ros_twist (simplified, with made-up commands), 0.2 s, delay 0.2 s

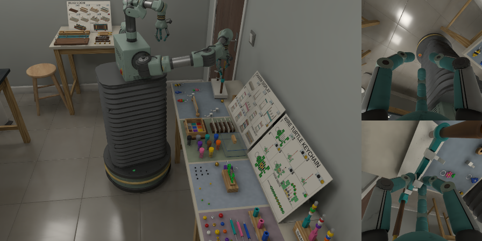R 585 -163 967, -5 -1 -100, -93 38 4, 12, tips 0 -24 148, 8 5 148, -7 5 147. L 328 318 1036, 0 0 -100, 76 -65 0, 32, tips 0 24 146, 21 -12 147, -21 -12 147. Base. Camera -359 -1689 1867, 32 73 -61, 93 -38 3

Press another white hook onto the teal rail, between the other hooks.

right_twist: {linear: {x: -0.001, y: 0.002, z: 0.000}, angular: {x: 0.01, y: 0.01, z: 0.00}}
right_gripper: {position: 0.000}
right_thumb: {thumb_x: 0.000, thumb_y: 0.000, thumb_z: 0.000}
right_index: {index_x: 0.000, index_y: 0.000, index_z: 0.000}
right_middle: {middle_x: 0.000, middle_y: 0.000, middle_z: 0.000}
left_twist: {linear: {x: 0.000, y: 0.000, z: 0.000}, angular: {x: 0.00, y: 0.00, z: 0.00}}
left_gripper: {position: 0.032}
left_thumb: {thumb_x: 0.000, thumb_y: 0.000, thumb_z: 0.000}
left_index: {index_x: 0.000, index_y: 0.000, index_z: 0.000}
left_middle: {middle_x: 0.000, middle_y: 0.000, middle_z: 0.000}
cmd_vel: {linear: {x: 0.000, y: 0.000}, angular: {z: 0.00}}
